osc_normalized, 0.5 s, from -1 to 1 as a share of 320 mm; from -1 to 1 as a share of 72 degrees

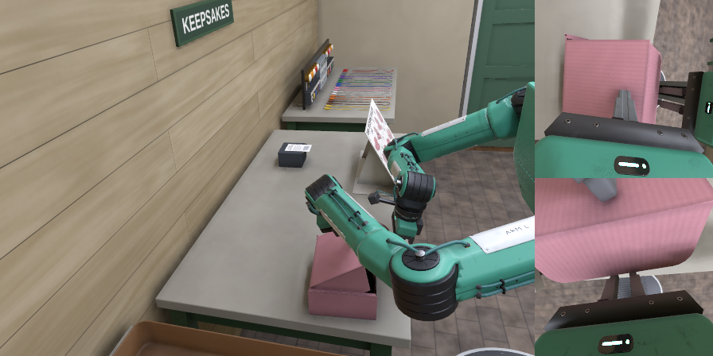R 447 -12 129, 20 -1 -98, -1 -100 0, 20. L 560 -13 171, -32 -37 -87, -94 9 31, 0. Base. Camera 561 943 861, 20 -86 -46, -98 -18 -8

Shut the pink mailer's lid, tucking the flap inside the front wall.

[0.134, -0.004, -0.036, -0.003, -0.127, 0.005, 0.64, 0.000, 0.000, 0.000, 0.000, 0.000, 0.000, 0.99, 0.000, 0.000, 0.000]
